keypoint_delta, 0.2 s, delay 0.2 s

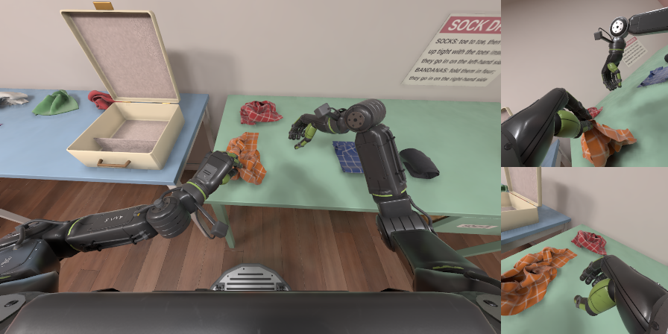R 155 402 428, -39 92 -3, -21 -6 98, 30, tips 15 24 124, 21 69 125, 4 70 126, -13 70 122, -27 72 109. L -39 389 302, 36 70 62, -37 72 -59, 0, tips 16 -38 126, 21 -52 126, 7 -47 125, -13 -47 121, -28 -49 110. Base. Head 0 52. Camera 721, 0 79 61, 100 0 0

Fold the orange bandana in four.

R500500500499500504501500496t500500500i500499500m500499500r500499500l500500500 L500490512498500500498500501t504462480i497522489m498509495r500500500l500500500 B500500500
